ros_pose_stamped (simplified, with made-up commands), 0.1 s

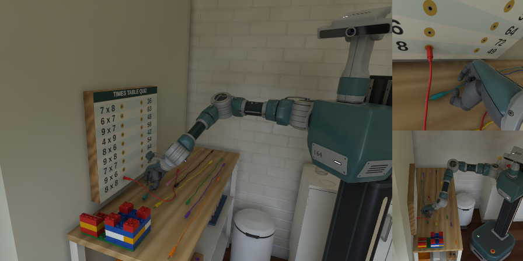R 631 -332 21, 26 8 -96, 37 -93 2, 11, tips 17 28 106, 18 65 107, 6 44 74, -10 40 66, -22 39 60. Base. Camera 667 543 511, -24 -93 -26, -97 24 5
pose: {position: {x: 0.6309, y: -0.3324, z: 0.0206}, orientation: {x: -0.972, y: -0.188, z: -0.139, w: 0.015}}
gripper: {position: 0.0109}
thumb: {thumb_x: 0.0175, thumb_y: 0.0284, thumb_z: 0.1065}
index: {index_x: 0.0178, index_y: 0.0649, index_z: 0.1073}
middle: {middle_x: 0.0064, middle_y: 0.0435, middle_z: 0.0744}
ring: {ring_x: -0.0096, ring_y: 0.0402, ring_z: 0.0662}
little: {little_x: -0.0215, little_y: 0.0393, little_z: 0.0600}
base: {forward: 0.0000, left: 0.0000, turn_left: 0.000}

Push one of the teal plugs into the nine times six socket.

pose: {position: {x: 0.6321, y: -0.3331, z: 0.0225}, orientation: {x: -0.957, y: -0.261, z: -0.124, w: 0.030}}
thumb: {thumb_x: 0.0174, thumb_y: 0.0278, thumb_z: 0.1063}
index: {index_x: 0.0176, index_y: 0.0652, index_z: 0.1072}
middle: {middle_x: 0.0064, middle_y: 0.0435, middle_z: 0.0745}
ring: {ring_x: -0.0095, ring_y: 0.0401, ring_z: 0.0661}
little: {little_x: -0.0214, little_y: 0.0393, little_z: 0.0601}
